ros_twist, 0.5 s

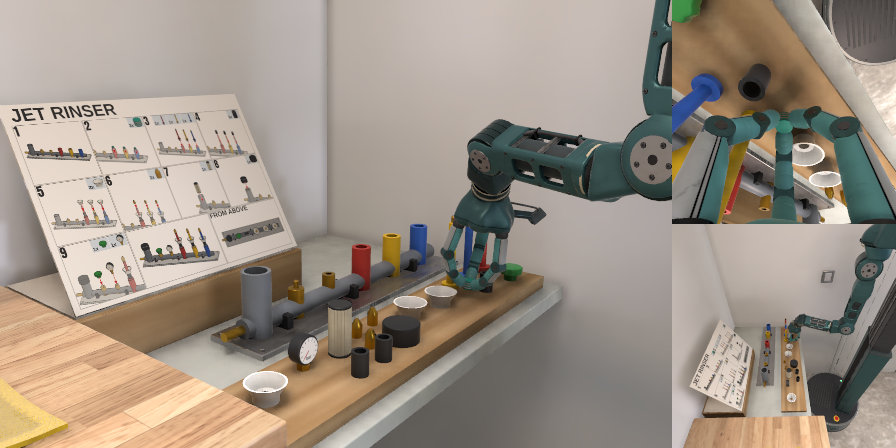R 418 -16 33, 13 10 -99, -64 77 0, 11, tips 0 -14 151, 12 7 151, -12 7 151. Base. Camera -339 673 382, 84 -48 -25, -50 -87 0

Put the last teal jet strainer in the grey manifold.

twist: {linear: {x: 0.000, y: 0.000, z: 0.020}, angular: {x: 0.00, y: 0.00, z: 0.00}}
gripper: {position: 0.015}
thumb: {thumb_x: 0.000, thumb_y: 0.002, thumb_z: -0.001}
index: {index_x: -0.002, index_y: -0.002, index_z: -0.002}
middle: {middle_x: 0.002, middle_y: -0.002, middle_z: -0.002}
cmd_vel: {linear: {x: 0.000, y: 0.000}, angular: {z: 0.000}}
